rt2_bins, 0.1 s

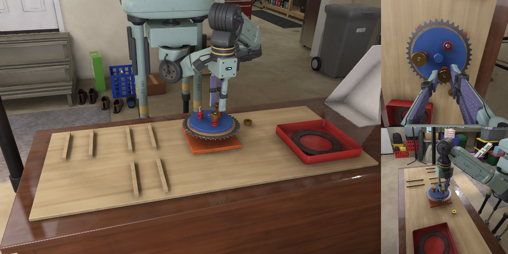R 728 34 121, 0 0 -100, -100 -9 0, 24. Base. Camera 1520 -257 520, -84 21 -50, 24 97 1

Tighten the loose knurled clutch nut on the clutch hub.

0 127 127 128 128 128 82 222 128 128 128
